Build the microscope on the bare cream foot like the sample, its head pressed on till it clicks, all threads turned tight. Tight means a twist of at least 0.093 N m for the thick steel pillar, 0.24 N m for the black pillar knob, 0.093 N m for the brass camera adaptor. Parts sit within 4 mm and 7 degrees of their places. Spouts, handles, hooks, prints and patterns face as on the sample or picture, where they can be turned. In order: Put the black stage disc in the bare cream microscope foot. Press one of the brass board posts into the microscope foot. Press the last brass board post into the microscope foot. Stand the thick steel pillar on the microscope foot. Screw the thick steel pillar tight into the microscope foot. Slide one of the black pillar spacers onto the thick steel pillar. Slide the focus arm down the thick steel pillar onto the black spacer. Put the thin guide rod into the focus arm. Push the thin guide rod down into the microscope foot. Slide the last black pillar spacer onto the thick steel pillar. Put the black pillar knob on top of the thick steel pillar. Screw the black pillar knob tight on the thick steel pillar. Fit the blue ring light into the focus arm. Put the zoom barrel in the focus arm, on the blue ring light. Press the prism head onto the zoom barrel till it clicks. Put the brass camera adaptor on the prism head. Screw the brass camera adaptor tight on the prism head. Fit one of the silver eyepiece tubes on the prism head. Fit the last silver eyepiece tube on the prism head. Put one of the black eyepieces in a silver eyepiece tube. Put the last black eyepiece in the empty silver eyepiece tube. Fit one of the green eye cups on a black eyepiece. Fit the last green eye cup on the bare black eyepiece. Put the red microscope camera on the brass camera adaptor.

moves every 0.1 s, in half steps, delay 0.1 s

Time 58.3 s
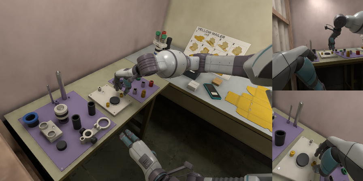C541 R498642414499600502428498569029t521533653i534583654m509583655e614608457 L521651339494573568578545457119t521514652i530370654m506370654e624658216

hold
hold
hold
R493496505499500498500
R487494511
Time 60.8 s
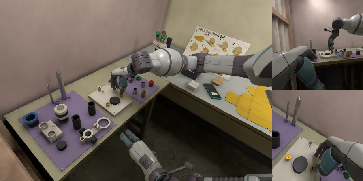C541 R493645419502600499428502569028t521533654i534582654m509582655e611608457 L521651339495573568578545457119t521514652i530370654m506370654e624658216

R500462500
R502464499t499500500
R500476500
R500486500t499501499
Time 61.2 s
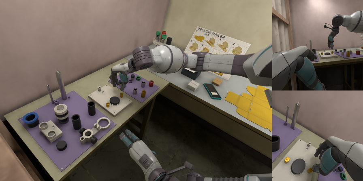C541 R494638419502600500428501569028t521533654i534582654m509582655e610606457 L521651339494573568578545457119t521514652i530370654m506370654e624658216

hold
hold
hold
R497486499500496500500t500497500i500502500m500502500
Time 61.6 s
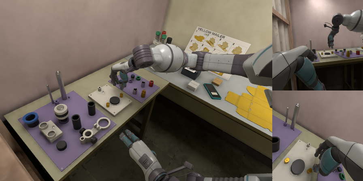C541 R494637419502600500428501569027t521534653i534582654m509582655e610606457 L521651339494573568578545457119t521514652i530370654m506370654e624658216

R493470498498494501500t500494500i500506500m500505500e492482507
R482454496498490501500t500493500i500507500m500506500
R468446492500486500500
R444438486500478500500
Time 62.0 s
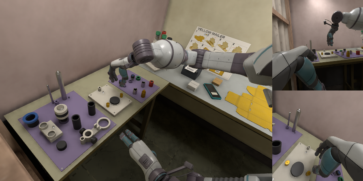C541 R490629418501600500423501564040t521528653i534589654m509588655e606603458 L521651339494573568578545457119t521514652i530370654m506370654e624658216

R424436482500472500500
R410442479500468500500
R405450476501466502500e424476482
R402458475499464503500e424476478
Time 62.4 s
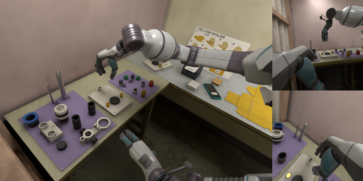C541 R472617414502600500411501545041t521527653i534589654m509589655e590598456 L521651339494573568578545457119t521514652i530370654m506370654e624658216

R400460476499464503500e425478473
R398462474499464503500e423478468
R398464474499464503500e422474466
R398466474499466503500
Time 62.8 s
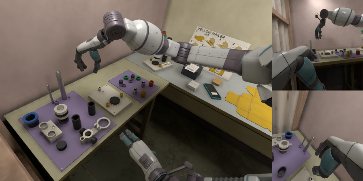C541 R451609410502600500402502520041t521527653i534589654m509589655e574593450 L521651339494573568578545457119t521514652i530370654m506370654e624658216

R398466476499468503500
R405470476501474502500
R414474479501480502500
R428486481501486502500
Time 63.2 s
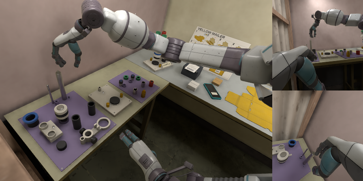C541 R430602406502600500400502500041t521527653i534589654m509589655e557586440 L521651339494573568578545457119t521514652i530370654m506370654e624658216

R442496486499492503500
R463508492
R482516498501500502500
R494514500
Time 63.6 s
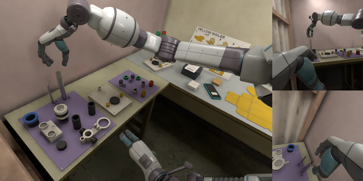C541 R422603404501600499400501497041t521527653i534589654m509589655e550585435 L521651339494573568578545457119t521514652i530370654m506370654e624658216

hold
hold
hold
R500514500
R500528500
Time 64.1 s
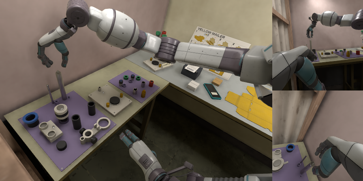C541 R421603404501600500400501497041t521527653i534589654m509589655e551586435 L521651339494573568578545457119t521514652i530370654m506370654e624658216

R500546500
R498552501501500502500e511520502
R500552500
R500544500
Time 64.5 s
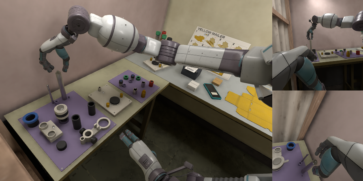C541 R421613404500600500400500497041t521527653i534589654m509589655e553590435 L521651339494573568578545457119t521514652i530370654m506370654e624658216

R499532498
R499518498
R500508500
hold
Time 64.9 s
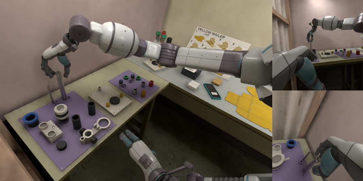C541 R421619404500600500400500497041t521527653i534589654m509589655e554592435 L521651339494573568578545457119t521514652i530370654m506370654e624658216

hold
hold
Rt500504500i500497500m500496500
Rt500505500i500496500m500495500
Rt500505500m500495500
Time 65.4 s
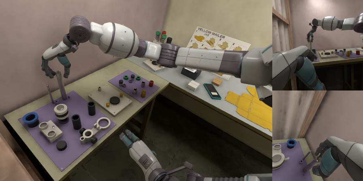C541 R421619404500600500400500497036t521530653i534587654m509586655e554592435 L521651339494573568578545457119t521514652i530370654m506370654e624658216

Rt500504500i500496500m500495500
Rt500504500i500496500m500495500
Ri500496500m500495500
Rt500504500i500496500m500495500
